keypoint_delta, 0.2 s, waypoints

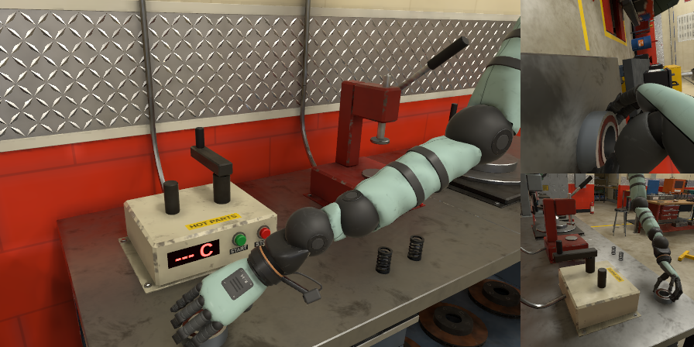R -86 468 537, -50 77 39, -62 -1 -78, 71, tips 14 6 125, 25 92 125, 5 93 125, -14 86 122, -35 82 111. Camera 1367, 0 35 94, 100 -1 0

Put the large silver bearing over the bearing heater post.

R500499500491499489509501512t504535494i498477499m500486499r500500500l499504499
